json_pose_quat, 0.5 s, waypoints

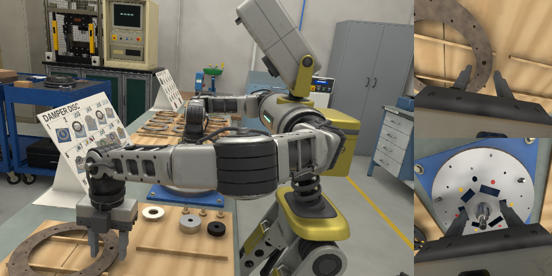R 324 -93 38, 1 0 -100, 9 100 0, 73. L 487 292 24, 0 0 -100, -100 9 0, 50. Base. Camera 326 813 457, -5 -95 -30, -100 3 8
{"right": {"position": [0.324, -0.093, 0.038], "rotation": [0.003, 0.045, 0.999, 0.000], "gripper": 0.073}, "left": {"position": [0.487, 0.292, 0.024], "rotation": [0.001, -0.673, 0.740, 0.000], "gripper": 0.050}, "base": [0.000, 0.000, 0.000]}

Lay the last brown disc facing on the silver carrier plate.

{"right": {"position": [0.325, -0.093, 0.046], "rotation": [0.003, 0.044, 0.999, -0.001], "gripper": 0.088}, "left": {"position": [0.487, 0.292, 0.028], "gripper": 0.023}}
